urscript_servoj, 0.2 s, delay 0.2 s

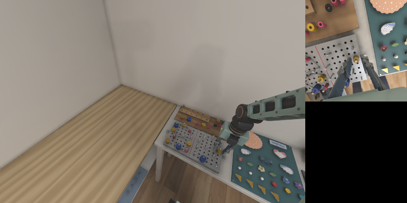R joints 7 28 20 118 -15 36 17, 444 76 40, 0 0 -100, 11 -99 0, 34. Torso joints 309. Base. Camera -13 185 647, 60 45 -66, 60 -80 0
servoj([0.1211, 0.4825, 0.3533, 2.0675, -0.2691, 0.6312, 0.3009])
rq_move(192)
set_torso([0.309])
set_base([0.000, 0.000, 0.0000])

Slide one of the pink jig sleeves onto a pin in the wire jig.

servoj([0.0569, 0.4456, 0.3513, 1.9565, -0.2115, 0.7685, 0.4306])
rq_move(205)
